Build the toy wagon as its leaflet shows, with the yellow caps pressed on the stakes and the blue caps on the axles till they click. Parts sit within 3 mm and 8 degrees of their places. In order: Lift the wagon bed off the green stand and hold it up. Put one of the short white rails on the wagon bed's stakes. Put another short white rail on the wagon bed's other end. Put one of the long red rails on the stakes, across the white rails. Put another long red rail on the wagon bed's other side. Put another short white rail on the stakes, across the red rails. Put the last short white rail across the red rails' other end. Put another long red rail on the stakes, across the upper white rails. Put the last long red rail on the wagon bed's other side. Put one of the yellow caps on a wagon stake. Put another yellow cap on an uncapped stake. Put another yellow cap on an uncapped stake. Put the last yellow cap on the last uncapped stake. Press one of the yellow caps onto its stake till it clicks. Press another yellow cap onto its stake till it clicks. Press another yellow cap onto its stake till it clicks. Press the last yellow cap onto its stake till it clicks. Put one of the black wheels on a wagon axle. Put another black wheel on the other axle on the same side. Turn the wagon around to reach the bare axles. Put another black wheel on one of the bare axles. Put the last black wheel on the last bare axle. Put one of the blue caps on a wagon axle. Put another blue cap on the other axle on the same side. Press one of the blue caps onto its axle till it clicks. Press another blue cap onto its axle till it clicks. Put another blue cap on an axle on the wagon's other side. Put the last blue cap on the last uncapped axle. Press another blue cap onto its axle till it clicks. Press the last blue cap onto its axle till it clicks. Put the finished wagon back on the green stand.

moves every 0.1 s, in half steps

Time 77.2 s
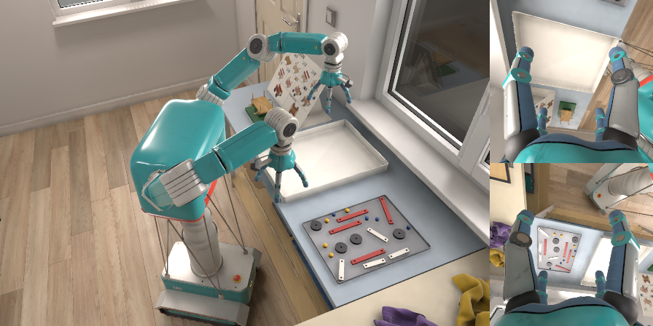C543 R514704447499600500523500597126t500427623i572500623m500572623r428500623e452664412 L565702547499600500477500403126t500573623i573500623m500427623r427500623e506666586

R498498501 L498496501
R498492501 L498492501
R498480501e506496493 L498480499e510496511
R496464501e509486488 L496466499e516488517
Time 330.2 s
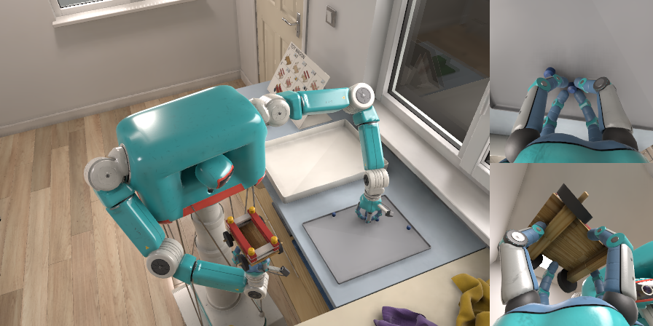C543 R492710398500400500452500588093t500447623i539500623m500553623r459500624e423746413 L599797483501600500477500403016t500515623i515500623m500486623r485500623e586692532

Ri451503470r549503470 Lt500496500i496500500m500505500r505500500
Ri451503470r549503470 Lt500499500i499500500m500501500r501500500
Ri451503470r549503470 Lt500495497i492500496m500509495r508500496
Ri451503470r549503470 Lt500490494i485500491m500516490r515500491
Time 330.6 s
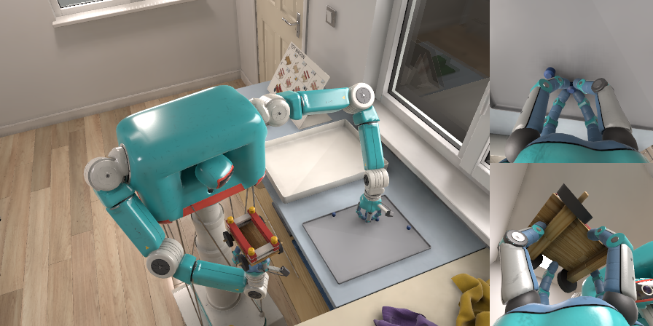C543 R492710398500400500452500588093t500447623i539500623m500553623r459500624e423746413 L599797483501600500477500403010t500512622i512500622m500489623r488500623e586692532

Rt500541491i451503471r549503470 Lt500488493i482500489m500519488r518500489
Ri451503471r549503470 L498478501m500517490
Ri451503470r549504470 L497452499i484500491
Ri451504470r549504470 L482426491497498507500i485500491
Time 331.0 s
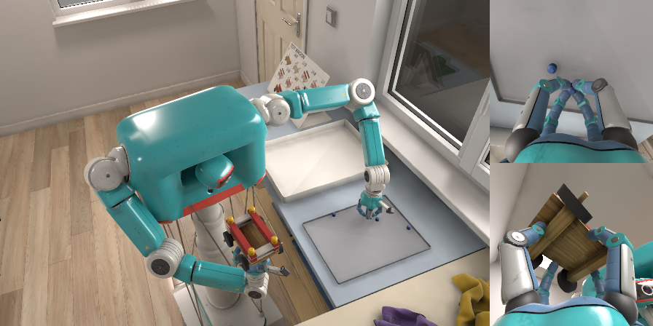C543 R492711398500400500452500588093t500447623i539500623m500553623r459500624e423746413 L599790482500600499478499403008t500511622i511500621m500490622r489500622e586688533

Ri451504471r549504471 L460408479496496515500
Ri451504471r549504471 L437410463492496524500
Ri451504471r549504471 L419428453489496534500
Ri451504471r549504470 L408440448488494539500
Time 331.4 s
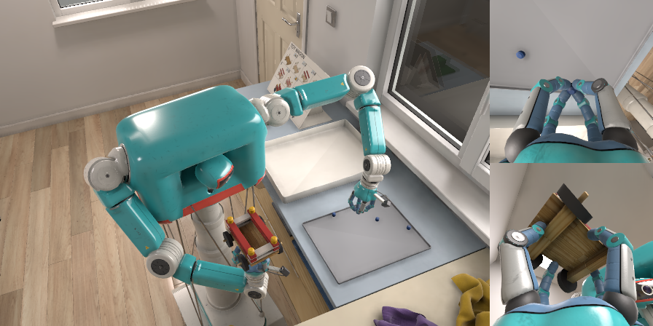C543 R492711398500400500452500588093t500447623i539500623m500553623r459500624e423746413 L583773473480598493482489402008t500511622i511500621m500490622r489500622e585678535

Ri451504471r549504470 L407440444486494540500
Ri451504471r549504470 L410438440486494540500
Ri451504471r549504471 L412436441486492540500
Ri451504471r549504471 L417434437484492542500
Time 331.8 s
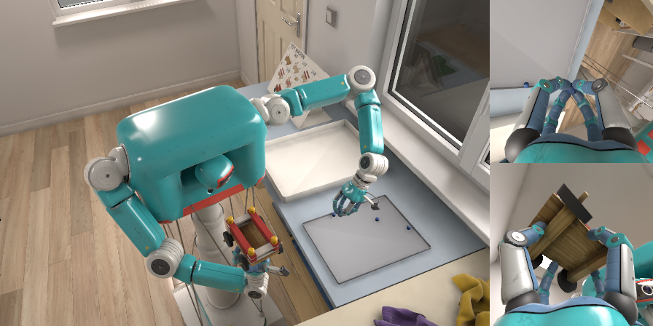C543 R492710398500400500452500588093t500447623i539500623m500553623r459500624e423746413 L563759460453586481493475403008t500511622i511500621m500490622r489500622e586677534

Ri451504471r549504470 L420432433484494542500
Ri451504471r549504470 L422428434484494542500
Ri451504471r549504470 L422426434486492543500
Ri451504471r549504470 L426426436486492543500
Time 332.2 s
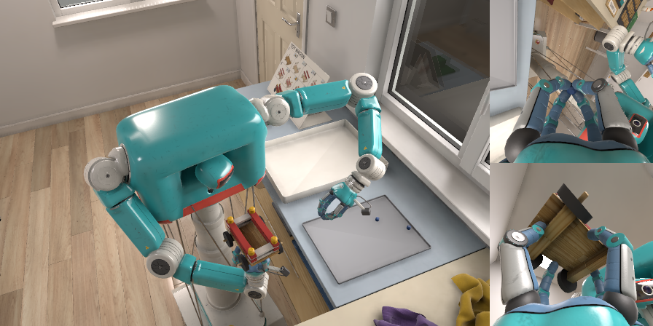C543 R492710398500400500452500588093t500447623i539500623m500553623r459500624e423746413 L546743445430565470507465407008t500511622i511500621m500490622r489500622e587682530

Ri451504471r549504470 L428424435484492544500
Ri451504471r549504470 L429420437482492545500e504538471
Ri451504471r549504470 L427418441483492547500
Ri451504471r549504470 L427416448482492548500
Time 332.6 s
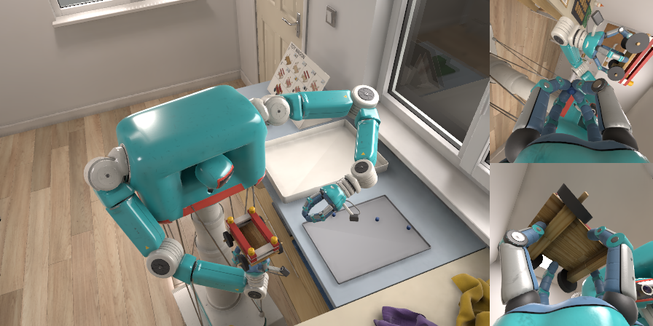C543 R492711398500400500452500588093t500447623i539500623m500553623r459500624e423746413 L530726432415534460526459412008t500511622i511500621m500490622r489500622e588691524

Ri451504471r549504470 L423414453481492551500
Ri451504471r549504470 L420424455483492547500
Ri451504471r549504470 L414440454487494538500
Ri451504471r549504470 L423460457492496524500
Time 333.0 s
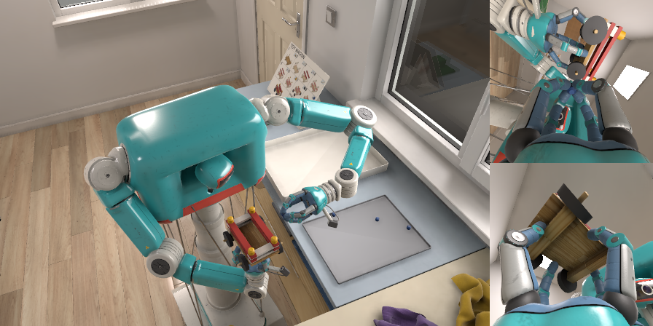C543 R492710398500400500452500588093t500447623i539500623m500553623r459500624e423746413 L513710421412501453542461418008t500511622i511500621m500490622r489500622e586705516

Ri451504471r549504470 L440480468
Ri451504471r549504470 L465494483
Ri451504471r549504470 L485498496i485501491m500515491r516501490
Ri451504471r549504470 L497498502i485501491r516501490
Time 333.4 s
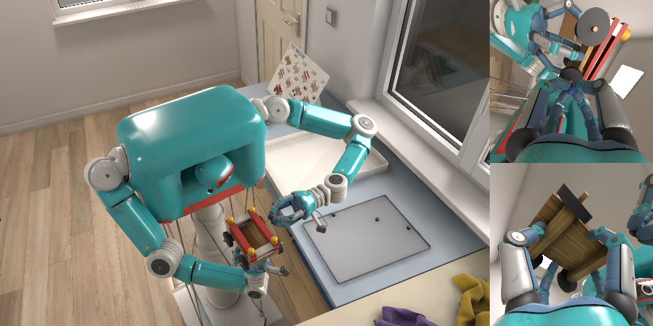C543 R492710398500400500452500588093t500447623i539500623m500553623r459500624e423746413 L506709418412499453544461419008t500511622i511500621m500490622r489500622e585709508

Ri451504471r549504470 Li485501491r516501490
Ri451504471r549504470 Li485501491r516501490
Ri451504471r549504470 Li485501491r516501490
Ri451504471r549504470 Lt500489493i485501491r516501490
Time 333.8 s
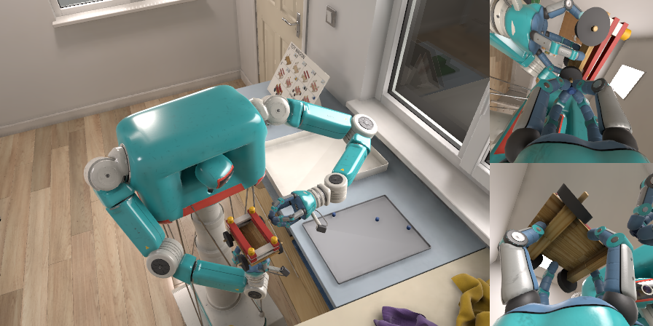C543 R492711398500400500452500588093t500447623i539500623m500553623r459500624e423746413 L506709418412499453544461419008t500511622i511500621m500490622r489500622e586709508

Ri451504471r549504470 Li485501491r516501490
Ri451504471r549504470 Li485502492r516502491
Ri451504471r549504470 L496498501t500489494i485502491r516502490
Ri451504471r549504470 L490498499498498501500i485502491r516502490
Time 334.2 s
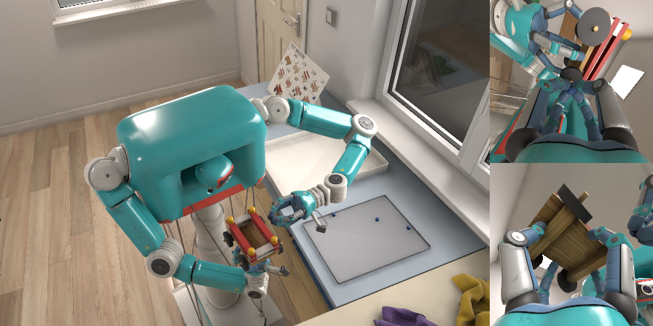C543 R492711398500400500452500588093t500447623i539500623m500553623r459500624e423746413 L506709418412499453544461419008t500511621i511500621m500490622r489500621e586709508

Ri451504471r549504470 L486498497i485502491r516502490
Ri451504471r549504470 L484498494500500500500i485502492r516502491
Ri451504471r549504470 L481496493i485502492r516502491
Ri451504471r549504470 L479496490i485502491r516502490
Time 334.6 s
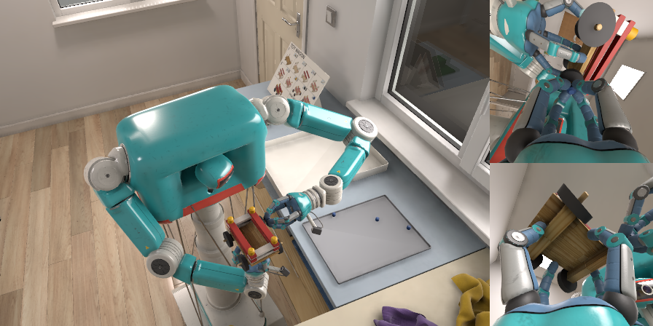C543 R492711398500400500452500588093t500447623i539500623m500553623r459500624e423746413 L502709416412499452544461419008t500511622i511500622m500490622r489500622e585710505

Ri451504471r549504470 L484498494i485502491r516502490
Ri451504471r549504470 Li485502491r516502490
Ri451504471r549504470 Li485502491r516502490
Ri451504471r549504470 Li485502491r516502490
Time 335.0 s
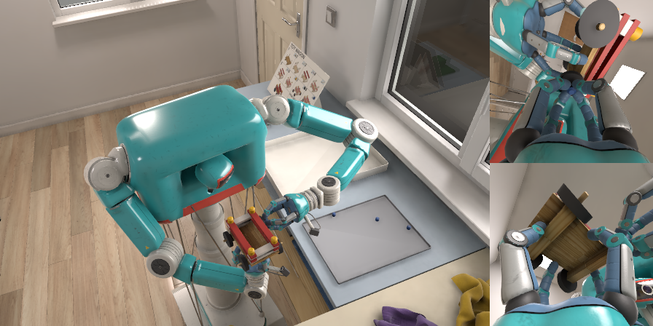C543 R492711398500400500452500588093t500447623i539500623m500553623r459500624e423746413 L501709415412499452544461419008t500511622i511500622m500490622r489500622e585710503

Ri451504471r549504470 Li485502491r516502490
Ri451504471r549504470 Li485502491r516502490
Ri451504471r549504470 Li485502491r516502490
Ri451504471r549504470 Li485502491r516502490
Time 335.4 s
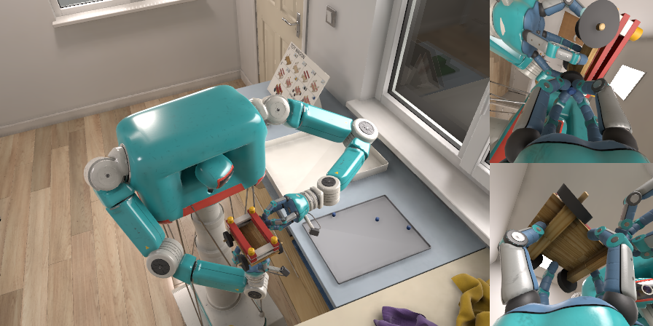C543 R492711398500400500452500588093t500447623i539500623m500553623r459500624e423746413 L501709415412499452544461419008t500511622i511500622m500490622r489500622e585710503

Ri451504471r549504470 Li485502491r516502490
Ri451504471r549504470 Li485502491r516502490
Ri451504471r549504470 Li485502491r516502490
Ri451504471r549504470 Li485502491r516502490
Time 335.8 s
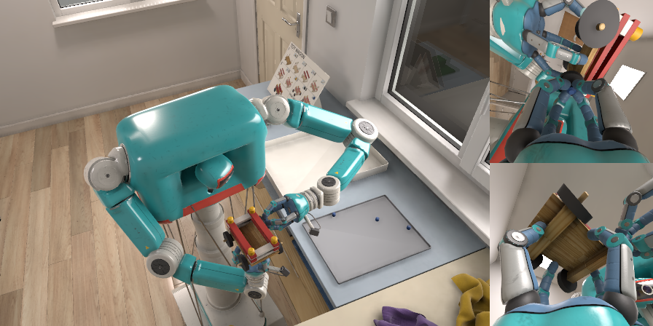C543 R492711398500400500452500588093t500447623i539500623m500553623r459500624e423746413 L501709415412499452544461419008t500511622i511500622m500490622r489500622e585710503

Ri451504471r549504470 Li485502491r516502490
Ri451504471r549504470 Li485502491r516502490
Ri451504471r549504470 Li485502491r516502490
Ri451504471r549504470 Li485502491r516502490
